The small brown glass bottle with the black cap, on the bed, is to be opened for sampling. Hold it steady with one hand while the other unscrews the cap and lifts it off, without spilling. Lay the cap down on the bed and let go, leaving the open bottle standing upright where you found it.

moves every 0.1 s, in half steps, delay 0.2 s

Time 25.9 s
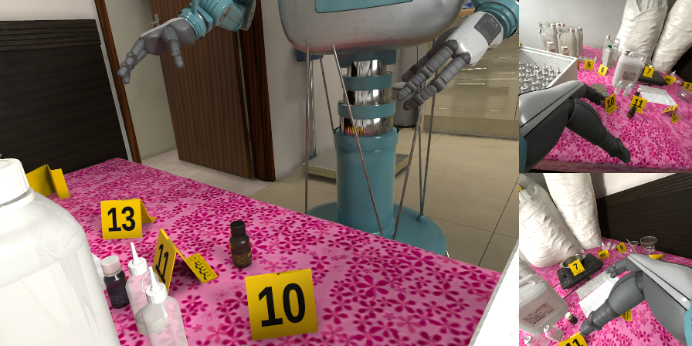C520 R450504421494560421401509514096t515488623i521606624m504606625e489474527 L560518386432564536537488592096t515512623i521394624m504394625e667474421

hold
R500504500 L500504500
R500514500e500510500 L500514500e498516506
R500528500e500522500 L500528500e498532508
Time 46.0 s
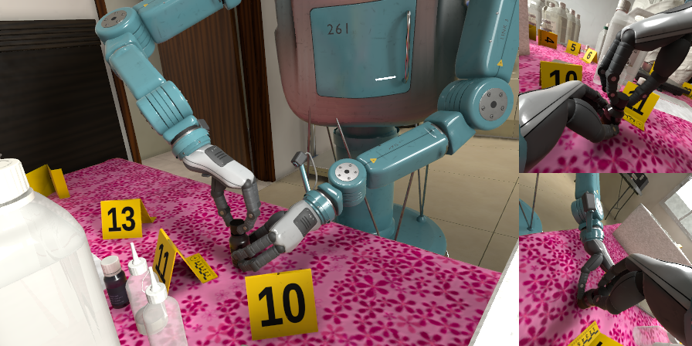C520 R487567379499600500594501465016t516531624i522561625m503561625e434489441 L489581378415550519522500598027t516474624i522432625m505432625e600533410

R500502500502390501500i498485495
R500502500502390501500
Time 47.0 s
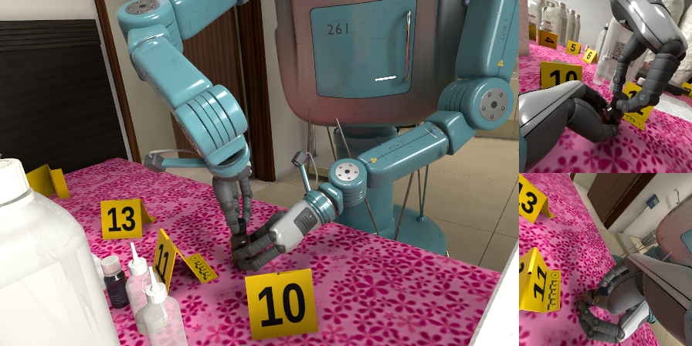C520 R487567378500600500496500600016t515531624i521562625m503562625e459488407 L489581378415550519522500597027t516474624i522432625m505432625e600533410

R502496501501414502500
R502498501502440501500t501520493i499487495
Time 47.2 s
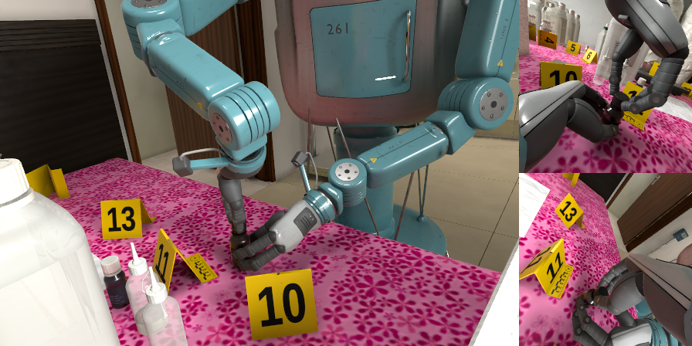C520 R487567378500600499459501591016t515530624i521562625m503562625e461486404 L489581378415549519522500597027t515474624i522433625m505432625e600533410

R501500498500472500500
R500500500500492500500t500519494i499488496m501493497
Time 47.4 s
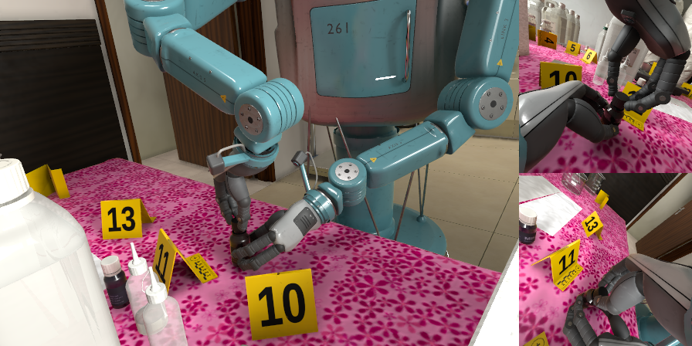C520 R487566378500600500439500579017t515530624i521562625m503562626e462485403 L489581378415549519522500597027t515474624i522433625m505432625e600533410

Rt500514496i499491497m501494497
hold
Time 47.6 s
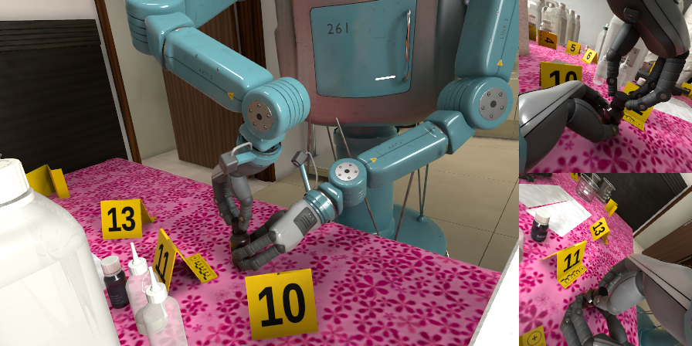C520 R487566378500600500436500577017t515530624i521562625m503562626e462485403 L489581378415550519522500597027t515474624i522433625m505432625e600533410

R502498501
R500492500t500516495
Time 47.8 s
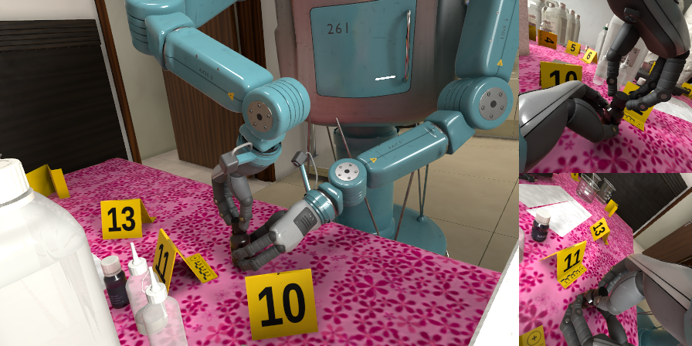C520 R487566378500600500436500577017t514530624i521562625m504562625e462485403 L489581378415550519522500597027t515474624i522433625m505432625e600533410

R500486500t500517495i500490497
R500478500m501493497
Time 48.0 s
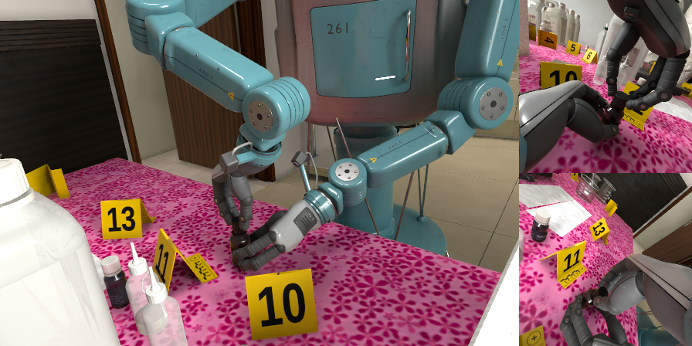C520 R487566378500600500436500577017t514530624i521562625m504562625e462484403 L489581378415550519522500597027t515474624i522433625m505432625e600533410

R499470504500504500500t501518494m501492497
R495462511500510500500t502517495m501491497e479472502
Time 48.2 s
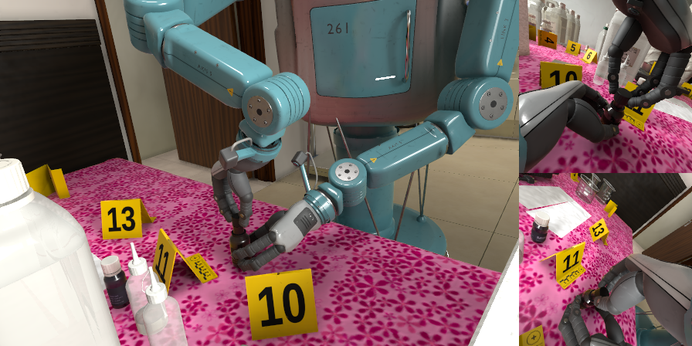C520 R487564378500600500436500577016t513531624i521559625m504564626e461483403 L489581378415550519522500597027t516474624i522433625m505432625e600533410

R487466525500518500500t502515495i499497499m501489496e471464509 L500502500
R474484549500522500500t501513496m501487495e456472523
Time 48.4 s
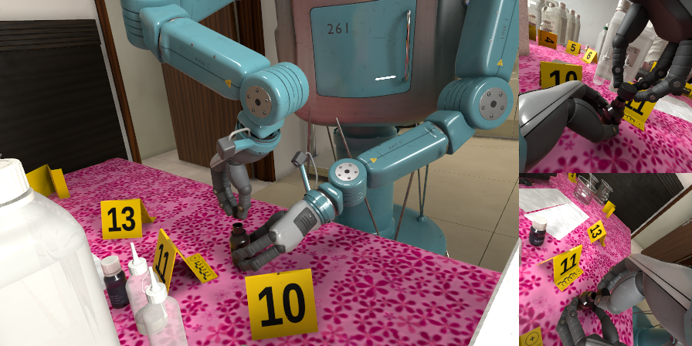C520 R487560379500600500438500579012t514533623i521555623m504565626e459481404 L489581378415550519522500597027t516474624i522433625m505432625e600533410

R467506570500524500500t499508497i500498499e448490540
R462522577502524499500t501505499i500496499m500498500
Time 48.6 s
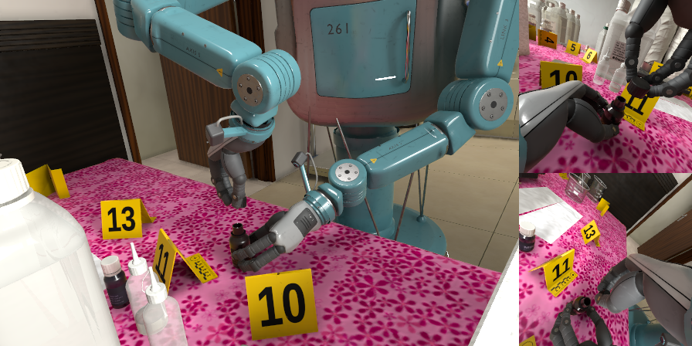C520 R484557384500600499445500583000t515542620i521554623m505556623e455477406 L489581378415550519522500597027t516474624i522433625m505432625e600533410

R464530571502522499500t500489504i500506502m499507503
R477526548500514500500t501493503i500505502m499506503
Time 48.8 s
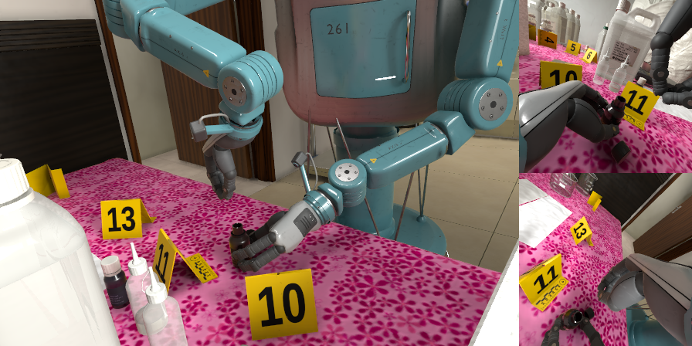C520 R479560394500600500454500589000t515543621i521553623m505553622e449478411 L489581378415550519522500597027t516474624i522433625m505432624e600533410

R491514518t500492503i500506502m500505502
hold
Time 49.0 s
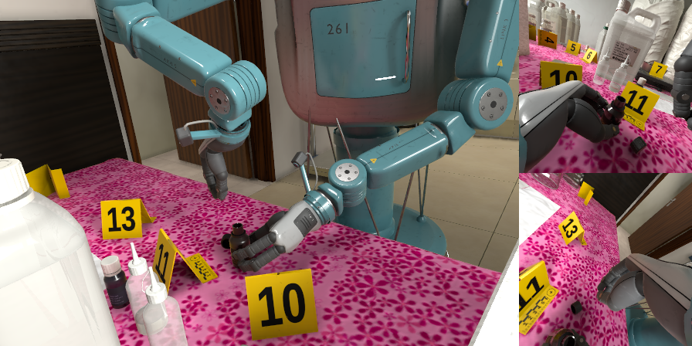C520 R478563398500600500458500591006t515537623i521557624m504558624e446479415 L489581378415550519522500597027t516474624i522433625m505432624e600533410

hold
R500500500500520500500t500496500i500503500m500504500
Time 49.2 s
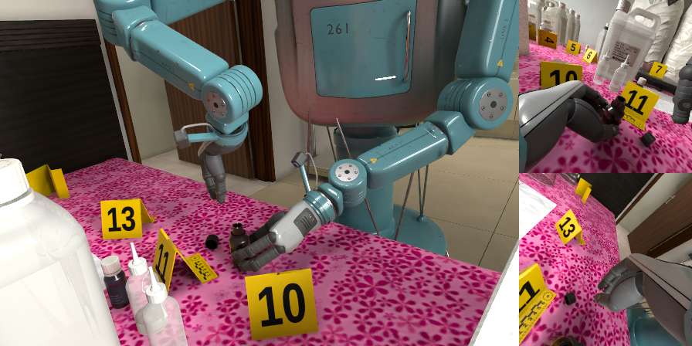C520 R477563398500600499458500591010t515534624i521559625m504559625e445479415 L489581378415550519522500597027t516474624i522433625m505432624e600533410

R500500500500542500500t500491500i500509500m500509500
R500500500500566500500t500487500i500513500m500513500
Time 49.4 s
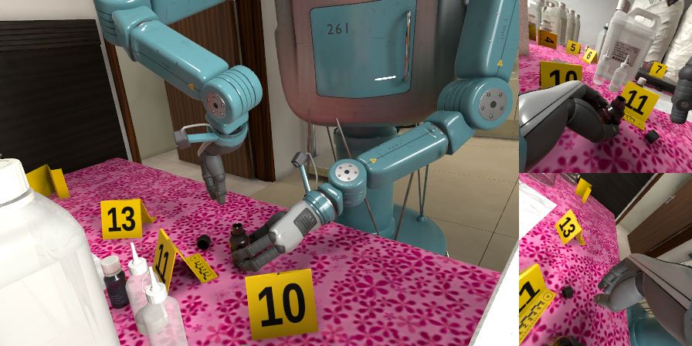C520 R477563398500600499463500593012t515533624i521560625m504560625e445480416 L489581378415550519522500597027t516474624i522433625m505432624e600533410

R500500500500582500500
R500500500501592498500e472504540
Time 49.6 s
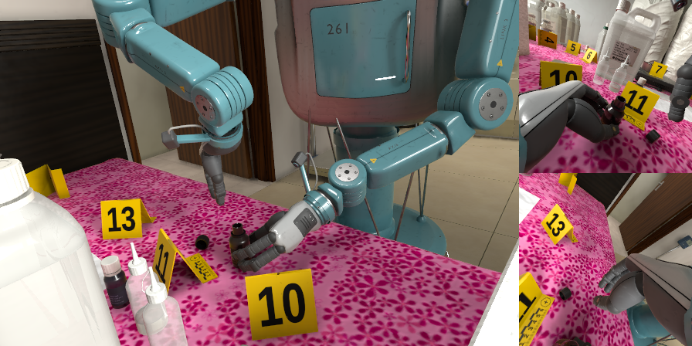C520 R478563398499600500493500600031t515524624i521570625m504570625e444481418 L489581378415550519522500597027t516474624i522433625m505432624e600533410

R498500499499594498500
R498500499498592499500
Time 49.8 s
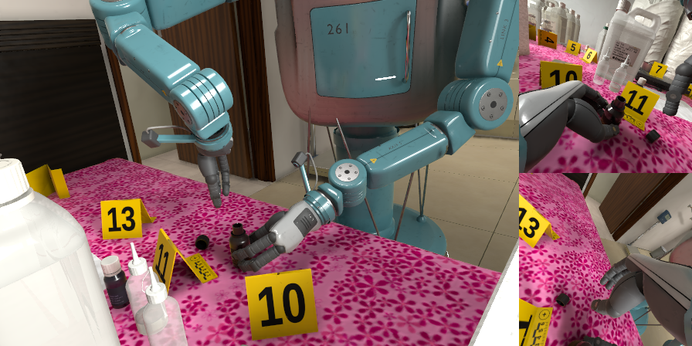C520 R478563398500600500519500598037t515521624i521573625m504573625e441481422 L489581378415550519522500597027t516474624i522433625m505432624e600533410

R499500502500592500500e467498559
R502500501501592498500
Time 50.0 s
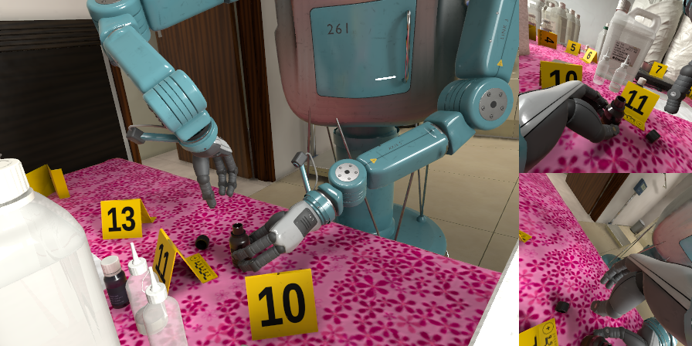C520 R477563398500600499551501586038t515520624i521573625m504573625e437482428 L489581378415550519522500597027t516474624i522433625m505432624e600533410

R500500500501590498500
R498500499500574500500 Lt502473490i498518494
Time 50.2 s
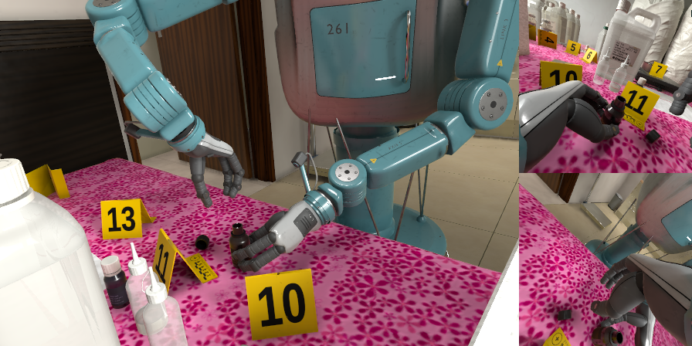C520 R478563398500600500577501564038t515520624i521573625m504573625e434481435 L489581378415550519522500597027t516474624i522433625m505432624e600533410

R498500499498554499500
R498506501490536497500e487490542
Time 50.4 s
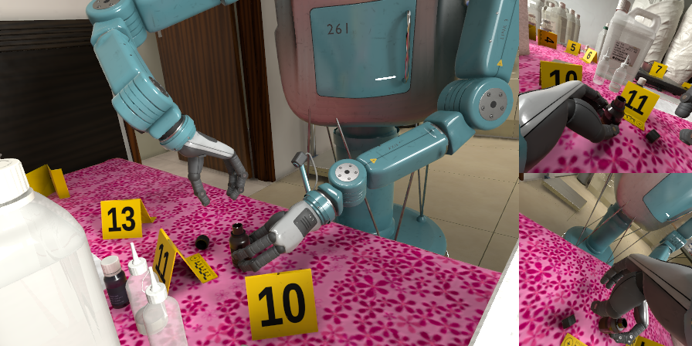C520 R477563398499600500594501535038t515520624i521573625m504573625e431481441 L489581378415550519522500597027t516474624i521433625m505432624e600533410

R495516505480522497500
R494520507474518497500
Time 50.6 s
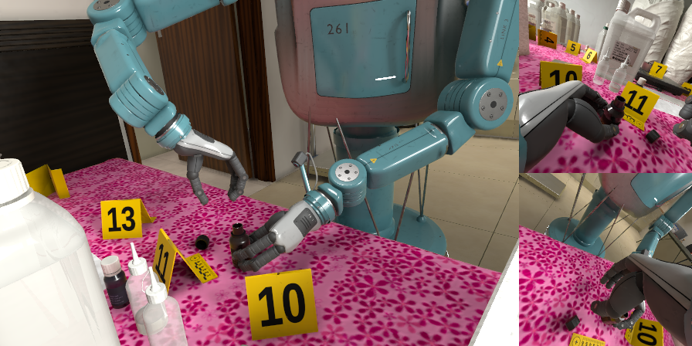C520 R477564398500600497597501526038t515520624i521573625m504573625e430480446 L489581378415550519522500597026t516474624i521432625m504432624e600533410

R494522507472518496500
R492524506472518496500
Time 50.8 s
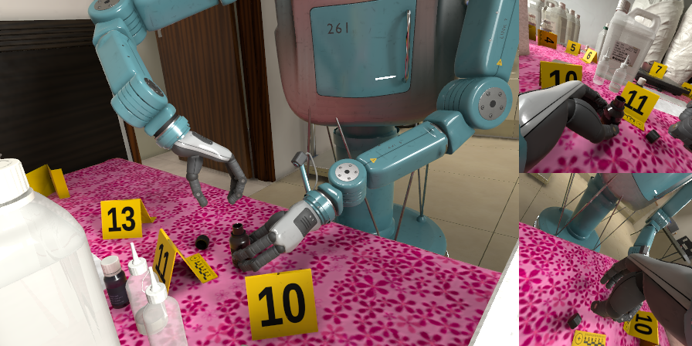C520 R476566398500599488598502519038t515520624i521573625m504573625e429480451 L489581378415550519522500597026t516474624i520432625m504432624e600533410

R493526504472518496500
R493528502472520496500
